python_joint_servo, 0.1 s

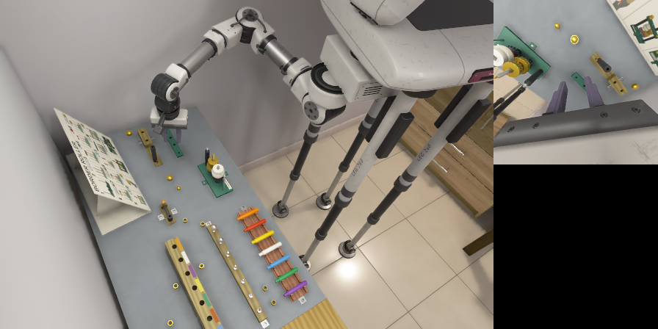R joints 69 104 -94 109 -78 82 -35, 698 -120 143, -1 1 -100, 96 -29 -1, 33. Torso joints 579. Base. Camera 761 652 1056, -25 -54 -81, -95 29 10
arm.servo_j([1.208, 1.808, -1.649, 1.897, -1.359, 1.424, -0.617])
arm.gripper.move(0.033)
torso.move(0.579)
base.move(0.000, 0.000, 0.000)

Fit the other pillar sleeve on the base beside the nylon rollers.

arm.servo_j([1.118, 1.770, -1.691, 1.720, -1.386, 1.423, -0.705])
